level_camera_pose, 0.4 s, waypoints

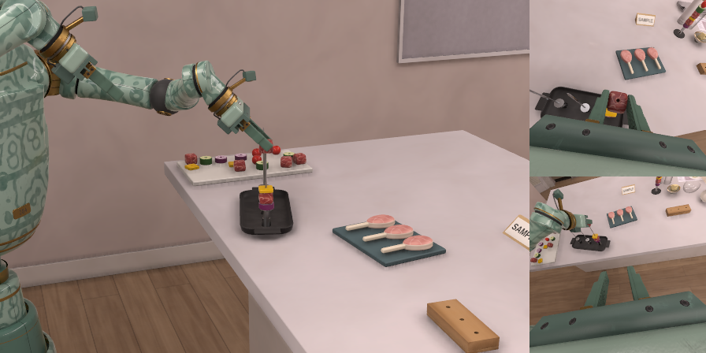R -293 343 1559, 66 70 27, 38 -1 -92, 34. L -2 525 1826, 71 71 1, 2 0 -100, 31. Base. Camera 734, 0 32 95, 100 1 0
R427586640566570527538499408034 L499631706571571501502500400031 B500500500

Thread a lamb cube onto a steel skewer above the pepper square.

L499650707571571501502500400030
